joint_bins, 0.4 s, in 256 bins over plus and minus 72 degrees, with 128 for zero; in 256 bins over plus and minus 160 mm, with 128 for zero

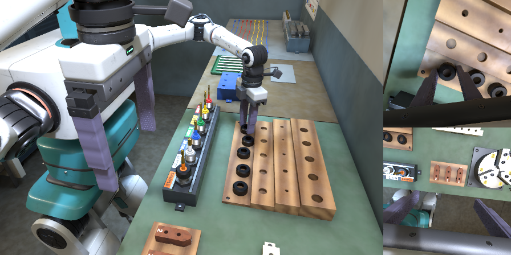R joints 140 57 -94 112 -48 113 -117, 307 -256 328, 0 0 -100, 0 -100 0, 128. L joints 90 56 -94 103 -91 86 -100, 460 281 33, 0 0 -100, 54 -84 0, 45. Torso joints 339. Base. Camera 479 -535 581, -22 79 -57, 97 25 -2

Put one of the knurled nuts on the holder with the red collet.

128 128 128 128 128 128 128 255 129 128 129 128 129 129 130 70 128 128 128 128
